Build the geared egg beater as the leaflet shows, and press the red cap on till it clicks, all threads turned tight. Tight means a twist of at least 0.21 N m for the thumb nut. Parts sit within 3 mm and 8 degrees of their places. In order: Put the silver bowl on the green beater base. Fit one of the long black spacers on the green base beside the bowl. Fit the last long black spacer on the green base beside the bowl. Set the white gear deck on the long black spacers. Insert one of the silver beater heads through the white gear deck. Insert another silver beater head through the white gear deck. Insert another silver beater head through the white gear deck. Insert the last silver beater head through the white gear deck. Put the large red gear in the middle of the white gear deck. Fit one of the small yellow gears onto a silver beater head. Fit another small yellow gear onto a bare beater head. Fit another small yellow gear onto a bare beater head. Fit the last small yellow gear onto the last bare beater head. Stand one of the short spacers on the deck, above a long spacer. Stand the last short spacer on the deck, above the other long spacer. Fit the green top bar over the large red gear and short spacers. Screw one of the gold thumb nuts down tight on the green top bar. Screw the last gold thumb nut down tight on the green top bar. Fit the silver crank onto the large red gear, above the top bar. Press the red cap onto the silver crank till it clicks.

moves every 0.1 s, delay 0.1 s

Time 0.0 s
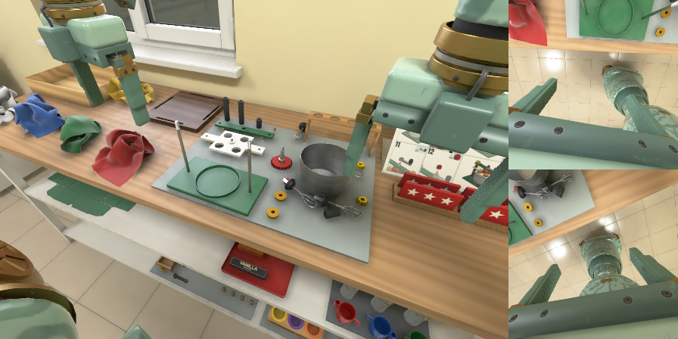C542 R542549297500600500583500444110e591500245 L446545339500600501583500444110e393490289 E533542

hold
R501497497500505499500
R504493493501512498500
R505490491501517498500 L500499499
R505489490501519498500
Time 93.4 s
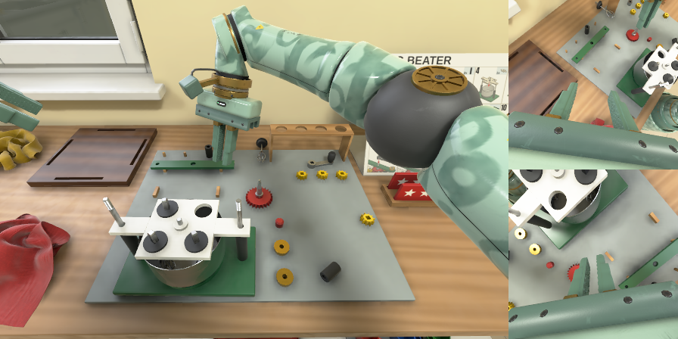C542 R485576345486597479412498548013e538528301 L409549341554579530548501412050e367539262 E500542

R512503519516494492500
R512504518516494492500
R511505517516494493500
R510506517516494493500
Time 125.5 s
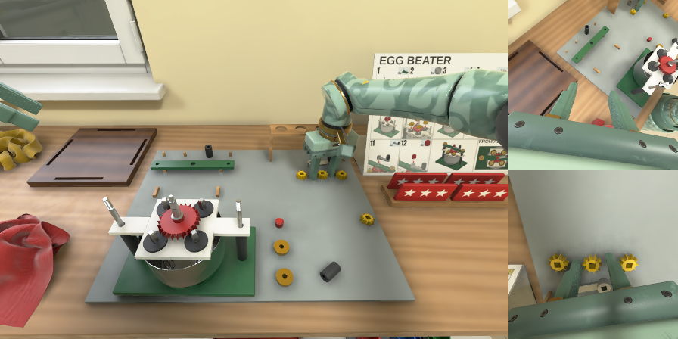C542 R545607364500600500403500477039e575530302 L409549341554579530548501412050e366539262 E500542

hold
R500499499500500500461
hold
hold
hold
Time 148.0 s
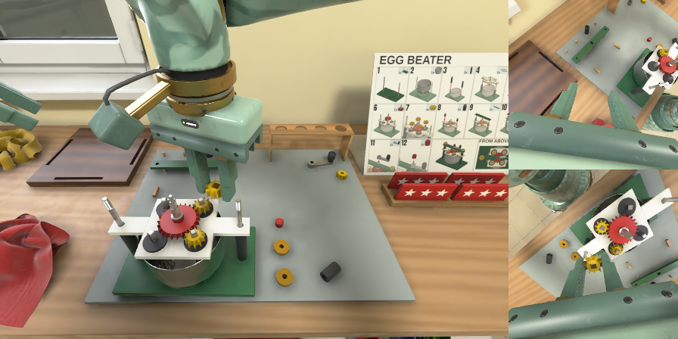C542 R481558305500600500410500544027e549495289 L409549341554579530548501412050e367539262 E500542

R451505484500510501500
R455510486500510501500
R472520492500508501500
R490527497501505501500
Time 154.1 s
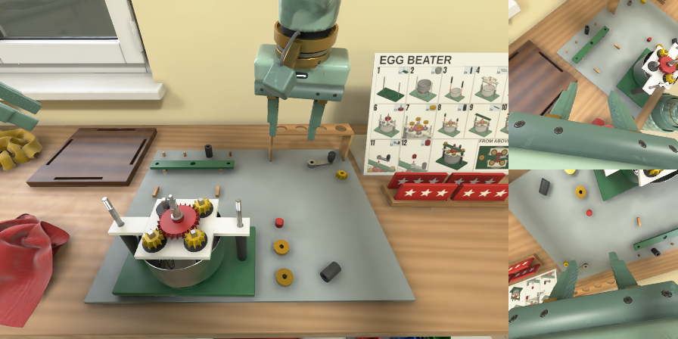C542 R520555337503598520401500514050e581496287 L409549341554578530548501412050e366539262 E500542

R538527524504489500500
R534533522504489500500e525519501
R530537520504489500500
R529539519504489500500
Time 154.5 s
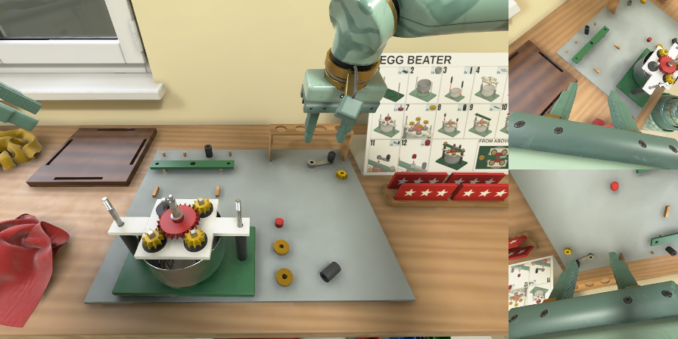C542 R536568347499597525400499497050e592505287 L409549341554579530548501412050e366539262 E500542

R529540519504489501500
R529540519504489501500
R530540519504489501500
R529540519504489501500
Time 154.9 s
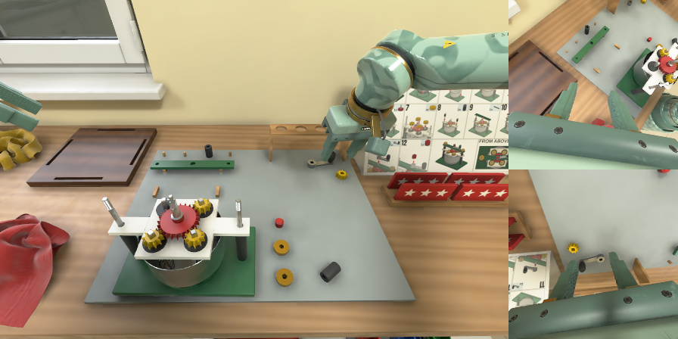C542 R549586355493595529402499480050e601517287 L409549341554579530548501412050e366539262 E500542

R527537517503490500500
R517522510502494500500
R505506503
hold
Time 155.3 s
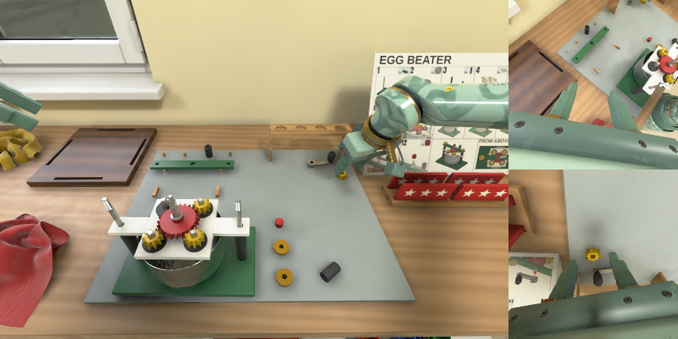C542 R559599361489594531405500468050e604525287 L409549341554579530548501412050e366539261 E500542

hold
R500499500
hold
R499503501
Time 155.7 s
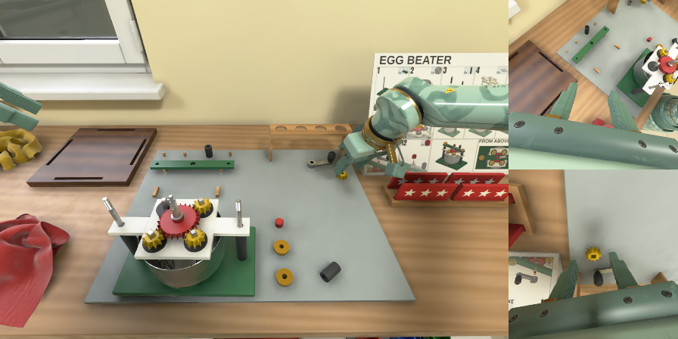C542 R559598361489594532405500468050e604525287 L409549341554579530548501412050e366539262 E500542

R497510504501500500500
R497515506
R498515505
R499511503
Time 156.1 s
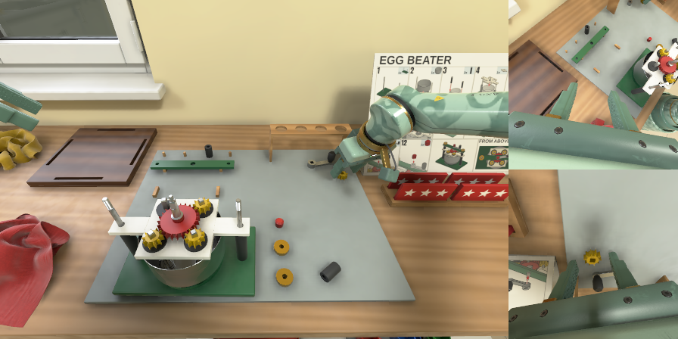C542 R558604363489594532405500468050e602528290 L409549341554579530548501412050e366539262 E500542

R499506502
R499503501
hold
hold
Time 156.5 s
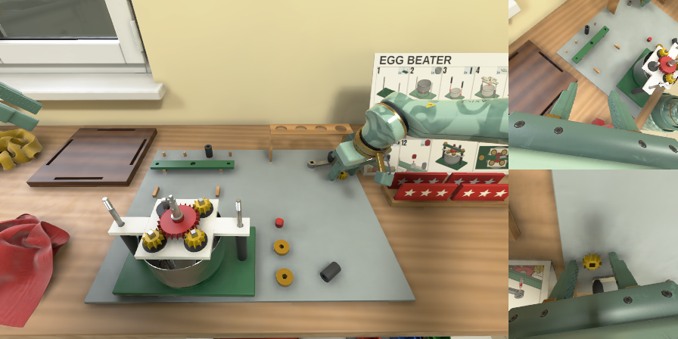C542 R557606364489594532405500468050e601529290 L409549341554579530548501412050e366539262 E500542

R501499500500500500460
R501499500500500500460
R500500499500500500460
R500500499500500500490
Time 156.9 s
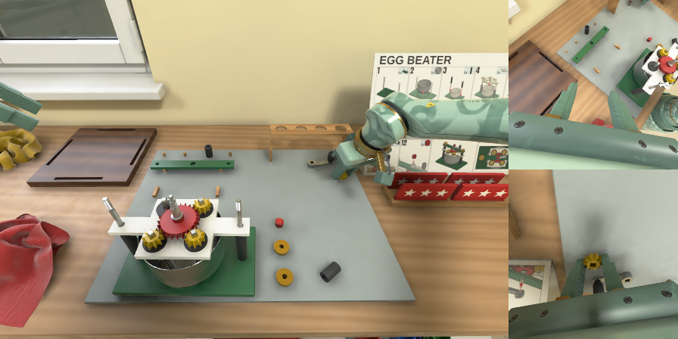C542 R557606364489594533405500468027e601529290 L409549341554579530548501412050e366539262 E500542

R500500499500500500490
R500500499500500500490
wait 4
R500490499
R497480498
R484476493500499500500e496484499
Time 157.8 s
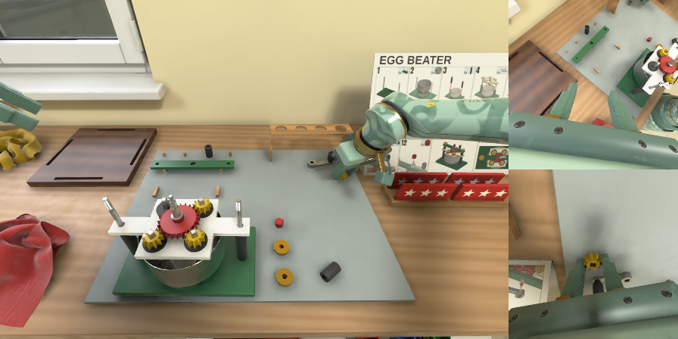C542 R557603364489594533405500468027e602527290 L409549341554579530548500412050e366539262 E500542

R469478486500498500500e489482503
R459481481500498500500e486482504
R455482479500498500500
R453482479500498500500
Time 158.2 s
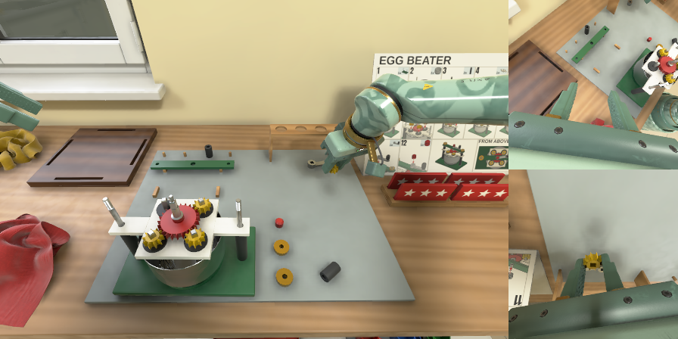C542 R543594358489594533406501466027e596519291 L409549341554579530548500412050e366539262 E500542

R453482479500498500500
R452482478500498500500
R452482478500498501500
R453482479500497501500
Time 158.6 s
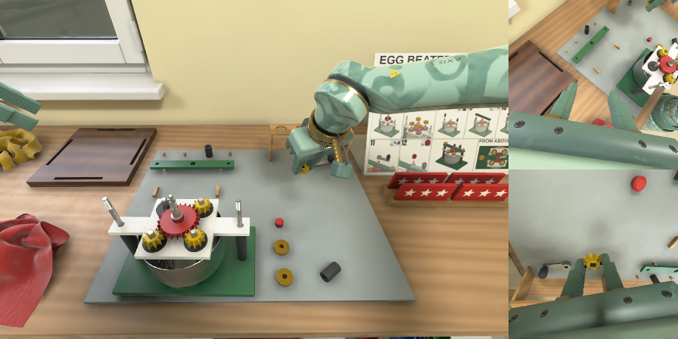C542 R522587349488594532407501463027e585513295 L409549341554579530548501412050e366539262 E500542

R453482479
R453482478500498500500
R453482478500497500500
R453483479
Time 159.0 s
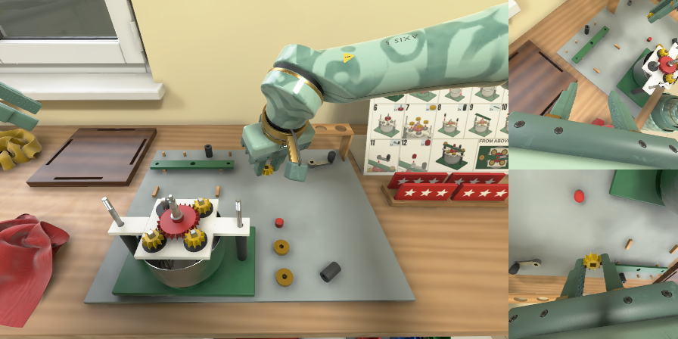C542 R501579340487594532408501460027e571508296 L409549341554579530548501412050e366539262 E500542

R453483479500498500500e462488498
R453482479500498500500e460487495
R453482478500497500500
R453482478
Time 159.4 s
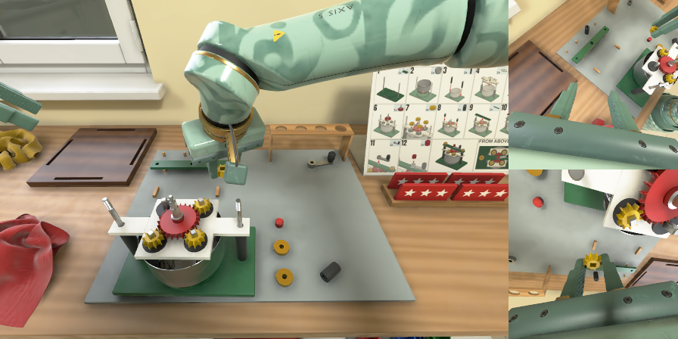C542 R480571332486594532410501457027e553503295 L409549341554579530548501412050e367539262 E500542

R454484479500498501500
R460492482500498501500
R470500486
R484503492
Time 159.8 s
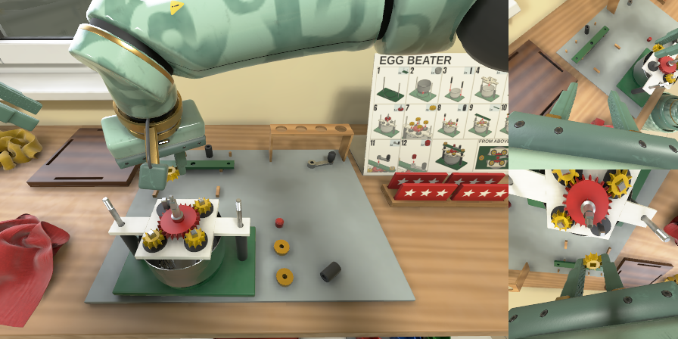C542 R461567324485594531411501455027e538503292 L409549341554579530548501412050e367539262 E500542

R495501498
hold
R501499500500499500500
hold
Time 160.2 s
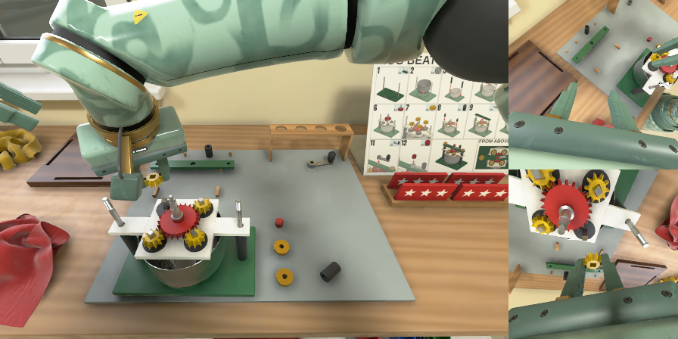C542 R458567323484594531411500454027e537504292 L409549341554579530548501412050e366539262 E500542

hold
R505502493500501500500
R509504488
R510505486500501500500
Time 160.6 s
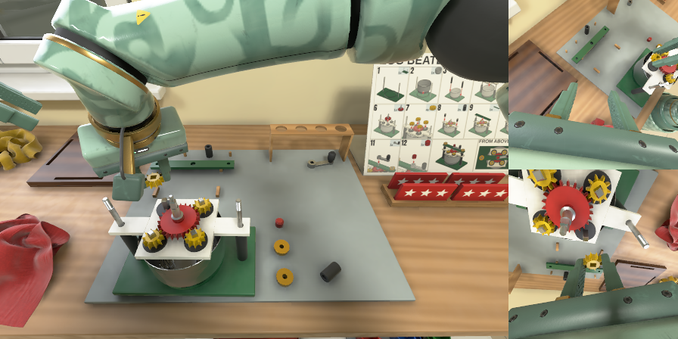C542 R460568321484594531411500455027e539503292 L409549341554579530548500412050e367539262 E500542

R509506488
R505507493
R502507497
R500506499500495499500
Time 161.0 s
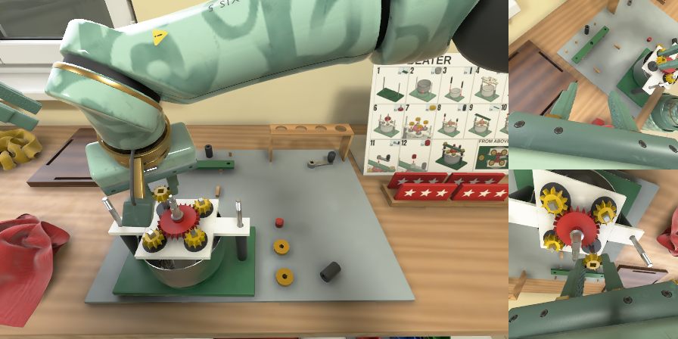C542 R463571317485594531411500455027e541503293 L409549341554579530548501412050e366539262 E500542

R500505499500488500500
R500504499500484500500
R500504499500483500500
R499505499500487500500
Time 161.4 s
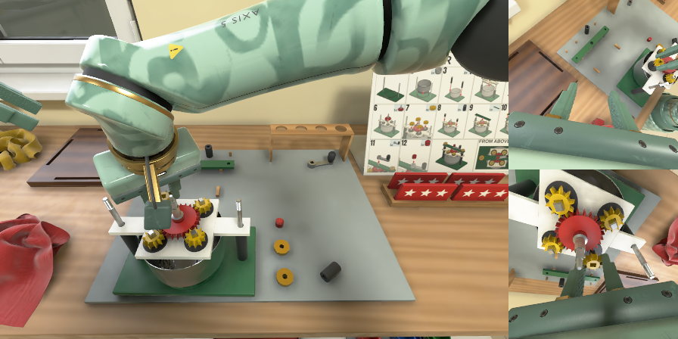C542 R462573317480594528420501440027e543505295 L409549341554579530548501412050e366539262 E500542

R500505499500493500500
R500506499500497500500
R500507500
hold
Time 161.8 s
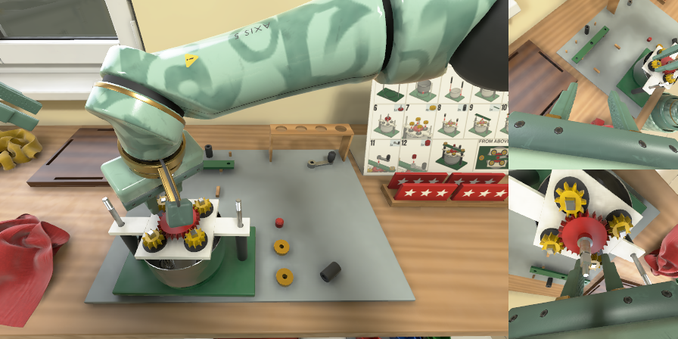C542 R462576317477594526427501432027e544507296 L409549341554579530548501412050e366539262 E500542

hold
hold
R501500499500500500513
hold
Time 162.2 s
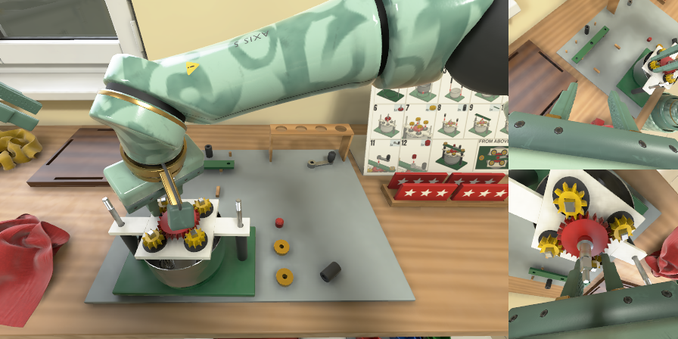C542 R462577317477594526427501432027e544508296 L409549341554579530548501412050e366539262 E500542

hold
hold
R500499500
hold
hold
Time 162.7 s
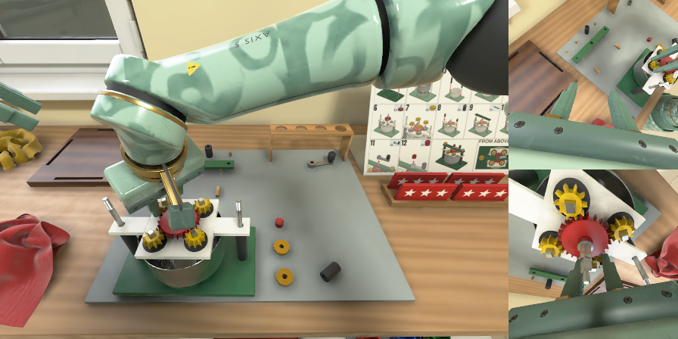C542 R462577317477594526427501432040e544508296 L409549341554579530548501412050e367539262 E500542

hold
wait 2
R501483499500503500500
R501466500500508501503
R501459500501513501500
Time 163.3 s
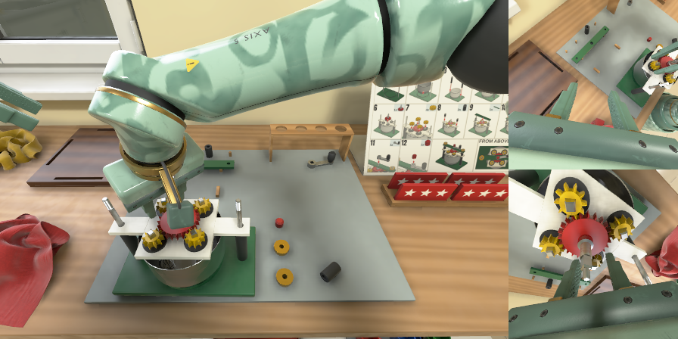C542 R462572317478594526424501435040e545504294 L409549341554579530548500412050e367539261 E500542

R504462500501516500500
R510468498501517500500
R517475496501518500500
R525482493501518500500
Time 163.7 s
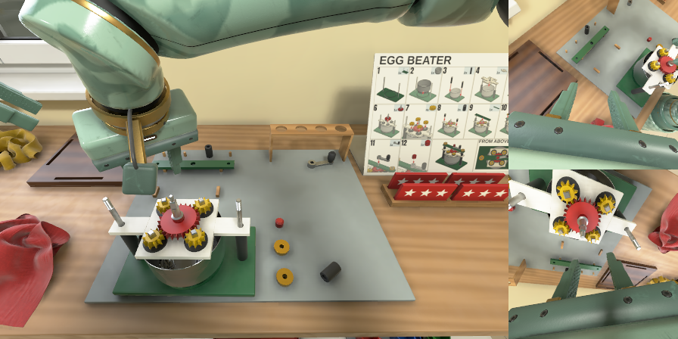C542 R466557317484593532411501455043e546495288 L409549341554578530548500412050e367539262 E500542

R531488491501518500500
R536493490501518500500
R539497490501518500500
R541499489501518500500
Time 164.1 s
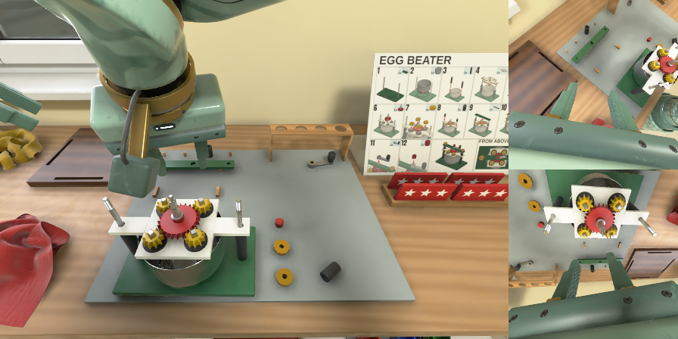C542 R479552313493593537402500480043e555488285 L409549341554578530548500412050e367539262 E500542

R541501488501518500500
R540505488501518499500
R538509489500518499500
R535513490500518499500
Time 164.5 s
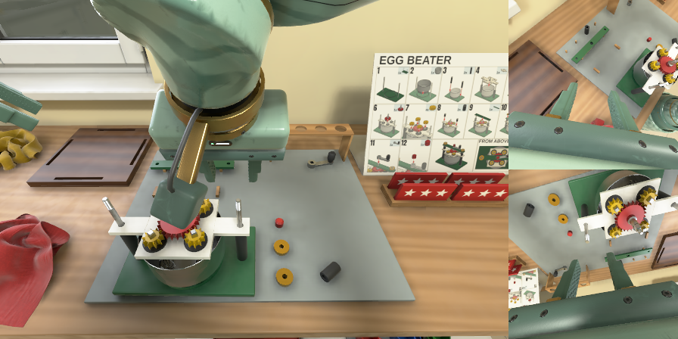C542 R496553308503592539400500507043e565485282 L409549341554578530548501412050e366539262 E500542

R532518491501518499500
R529523491501518499500
R526527492501518499500
R524531492500518499500e498507507
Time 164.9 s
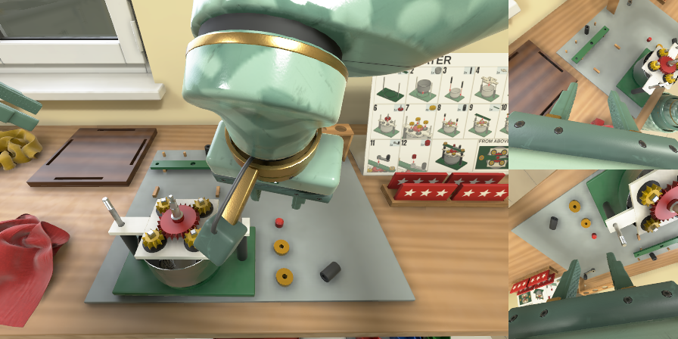C542 R509562304514591538406500534043e569487282 L409549341554579530548501412050e366539262 E500542

R522534493500518499500
R520535493501518499500
R520536493501518499500
R520536493501518499500
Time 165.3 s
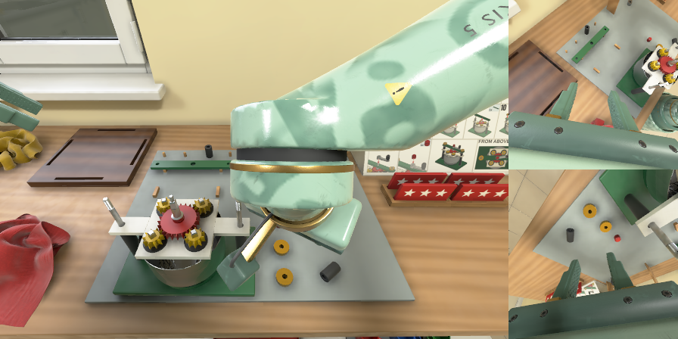C542 R519577301525591534419500558043e567493288 L409549341554579530548501412050e366539262 E500542

R520535492501518499500
R519535492501518499500
R518533493501516500500
R511521495501510500500
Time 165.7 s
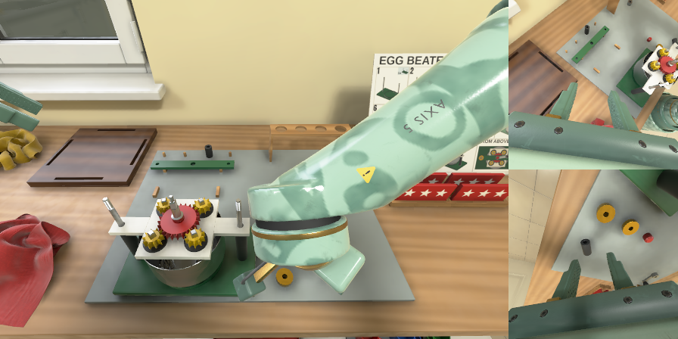C542 R527593298534590527437500578043e566503294 L409549341554579530548501412050e366539262 E500542

hold
hold
R500499500
R501501501
